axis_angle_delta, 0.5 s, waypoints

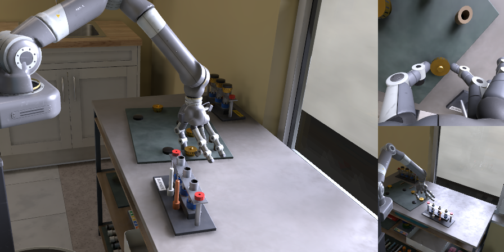R 592 -203 37, 0 -3 -100, 13 -99 3, 47, tips 0 -38 176, 30 124 157, 0 33 179, -30 125 157. Base. Camera -284 -1272 759, 57 71 -42, 80 -60 6

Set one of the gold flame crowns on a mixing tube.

position: 0.0 0.0 1.1; gripper: 2.8; thumb: 0.0 1.2 -0.3; index: 0.0 -0.7 0.6; middle: 0.0 -1.8 -0.5; ring: 0.0 -0.9 0.8
base: 0.0 0.0 0.0
